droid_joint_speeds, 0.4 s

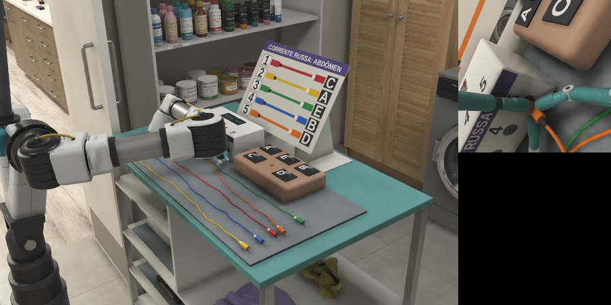R joints 103 29 -100 111 -144 78 92, 702 -26 32, 82 0 -57, -57 1 -82, 9, tips 0 -11 164, 8 3 166, -12 6 165. Torso joints 250. Base. Camera -175 -1384 832, 49 75 -44, 83 -56 -4

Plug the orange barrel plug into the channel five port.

[-0.05, -0.08, -0.21, 0.18, -0.65, 0.23, 0.37, 1.00, 0.000, -0.003, 0.001, -0.003, -0.001, 0.000, 0.000, 0.000, 0.000, 0.001, 0.000, 0.000, 0.000]
